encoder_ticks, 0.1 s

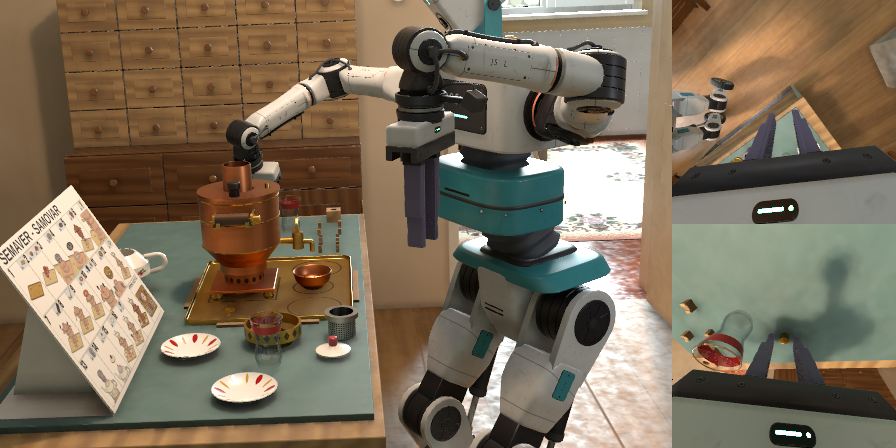R joints 107 86 -126 97 -104 91 148, 294 -590 36, -29 -28 -91, 70 -71 0, 35. L joints 120 50 -110 62 105 -102 -50, 530 433 286, 0 0 -100, 87 50 0, 31. Torso joints 329. Base. Camera 1266 1472 675, -48 -83 -28, -86 51 -4
3264,3031,610,3154,860,3080,3737,35,3415,2616,799,2755,3240,886,1482,31,329,0,0,2048

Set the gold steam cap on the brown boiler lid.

3255,3027,607,3150,860,3066,3740,35,3415,2616,799,2754,3240,886,1482,31,329,0,0,2048
